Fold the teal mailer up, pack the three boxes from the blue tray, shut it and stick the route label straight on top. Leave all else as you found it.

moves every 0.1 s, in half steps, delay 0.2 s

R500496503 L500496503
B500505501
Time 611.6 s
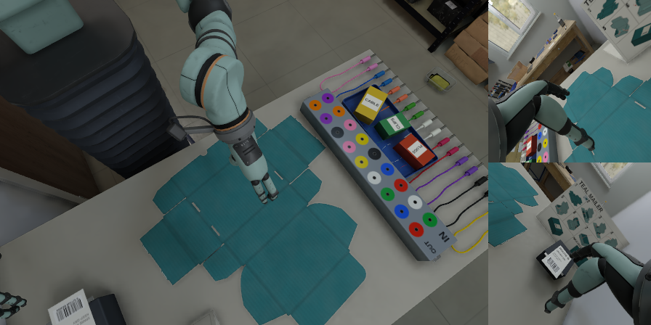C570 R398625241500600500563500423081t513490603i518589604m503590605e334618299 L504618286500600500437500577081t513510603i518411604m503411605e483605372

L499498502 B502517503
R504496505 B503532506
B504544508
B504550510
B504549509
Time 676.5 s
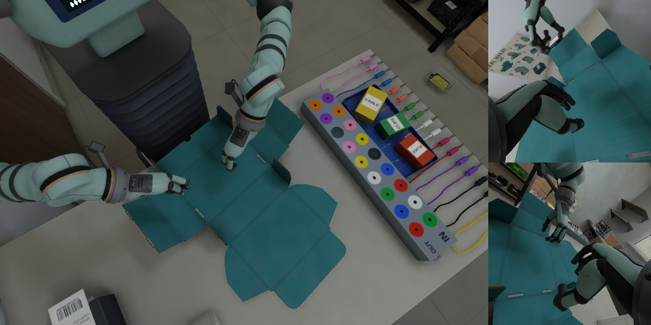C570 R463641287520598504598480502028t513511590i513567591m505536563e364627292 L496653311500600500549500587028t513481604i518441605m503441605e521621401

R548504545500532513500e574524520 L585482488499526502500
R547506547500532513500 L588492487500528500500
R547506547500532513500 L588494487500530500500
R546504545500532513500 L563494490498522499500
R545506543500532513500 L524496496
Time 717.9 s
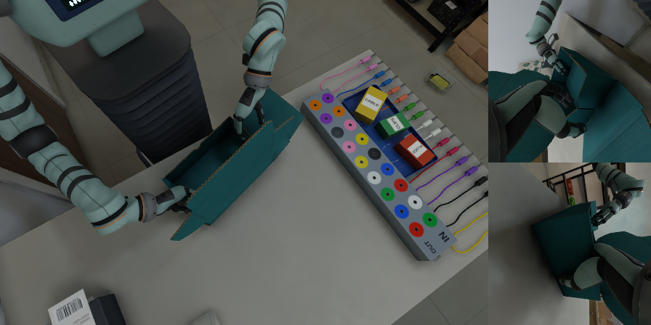C570 R469668281548584476569480570004t512530604i517546603m503547603e377643316 L508648331528592473563503577044t513490604i518433605m504433605e520626429

L540484543502472520500
L540484543503472518500e497488547
L541486542503474518500
L543490546499474520500
L546496551498474522500
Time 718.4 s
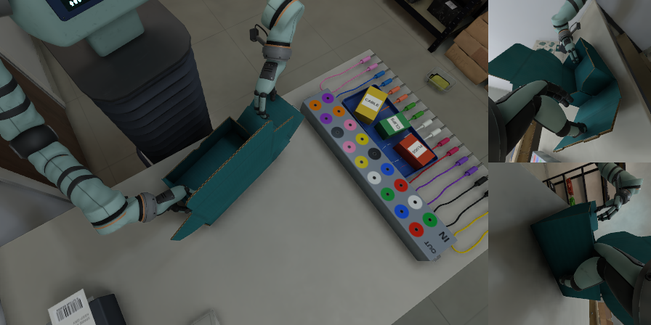C570 R469668281548584476569480570004t512530604i517545603m503547603e377643316 L518643344517597481539512591044t513489604i518433605m504433605e521622443

L551508558495476522500e476492563
L553522559492480522500e463502560
L536546538493484518500
L518562510495490512500
L505542497498496506500
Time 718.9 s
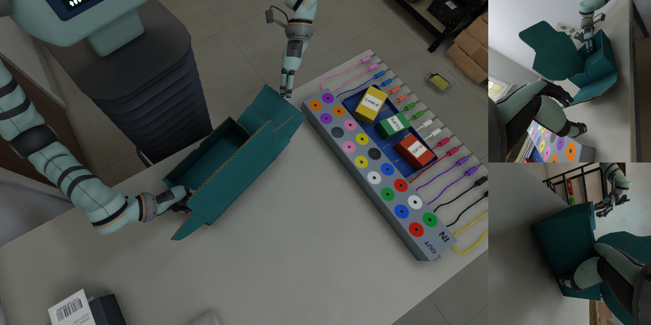C570 R469668281548584476569480570004t512530604i517546604m503547603e377643316 L531646359501597478514522596044t513489604i518433605m504433605e513621458

L499514494
hold
hold
hold
L501498498
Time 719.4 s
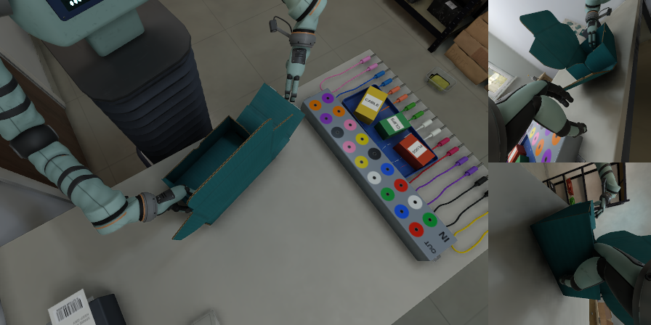C570 R469668281548584476568480570004t512530604i517546604m503547604e377643316 L532654359497597476511524596044t513489604i518433605m504433605e511624458

R503516500497498497500 L503502500
R504516501492498501500 L507512501
R504516501489498504500 L510520503
R504516501489498504500 L510522503
R504516501490498502500 L507516501
L503506500
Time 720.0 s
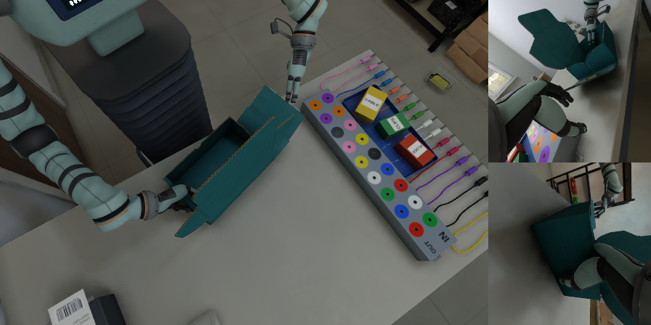C570 R470668282545585473569486571004t512530604i517546604m503547604e377643315 L533657360497597476511524596044t513489604i518433605m504433605e509625458

hold
hold
R504516498497500497500 L484490494500498500500
L468480492500496500500
L470472486
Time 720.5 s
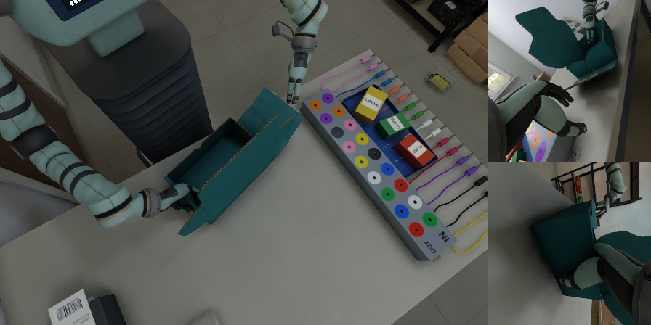C570 R470668282543585471569489571004t512530604i517546604m503547604e377643315 L533658360497597476510524597044t513489604i518433605m504433605e509625458

L478468479500502500500
L479466469500514500500e522496477
L477466462500522500500i501499501
L473470457499526502500
L472476456497526503500i501498501
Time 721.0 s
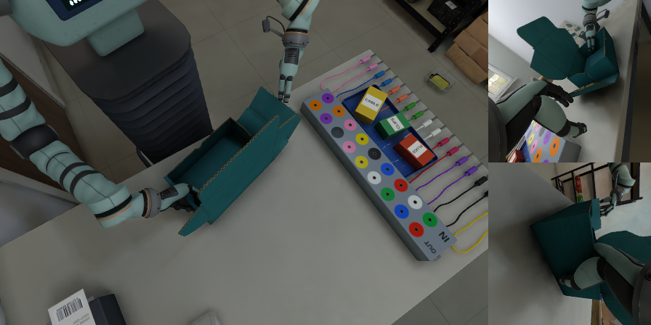C570 R470668282543585471569489571004t512530604i517546604m503547604e378643315 L526650355497597476515525596044t513489604i517433605m504433605e513624454

L471486453493528502500i501499500
L471494450489528504500
L473504451486528507500
L475514451482530509500e489528447
L474516453480528512500i499501500e483530445
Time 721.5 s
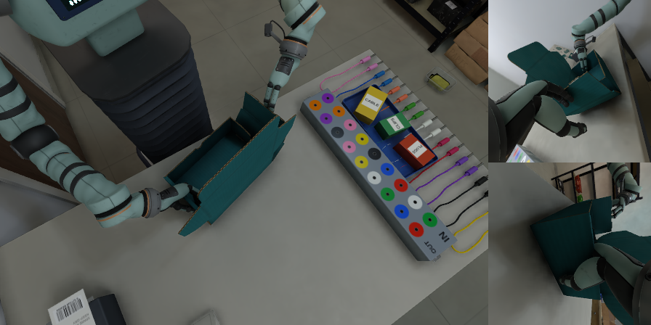C570 R470668282543585471569489571004t512530604i517546604m503547604e378643315 L517646343487595471539531587045t513489604i518432606m504433605e518625442

L471514453481528513500e485526446
L471514453487526510500
L471516453489524507500i500499500
L474524456495516503500
L479530459500508500500i500495500
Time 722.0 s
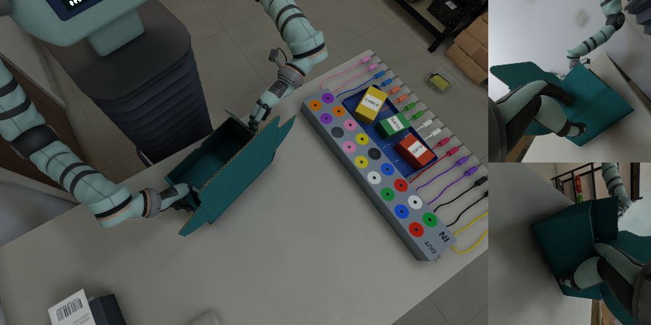C570 R470668282543585471569489571004t512530604i517546604m503547604e378643315 L509650330469587462556549567043t513489604i517435605m504433605e515631426

L485520474i500495500
L495508491i500497500
Li500499500
Li500501500
Lt500497500i500503500m500502501
